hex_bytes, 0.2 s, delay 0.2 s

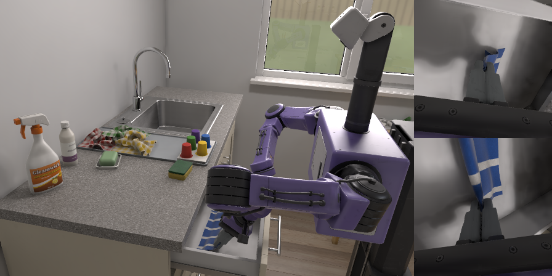R 116 748 1046, -50 86 12, -83 -52 19, 6. L 69 748 845, -50 86 12, -83 -52 19, 4. Base. Camera 1555, 2 41 91, 100 -4 0

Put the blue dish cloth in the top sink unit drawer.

80479481D8F180A803F0F7FB78B81B8EF809804FFF800800800
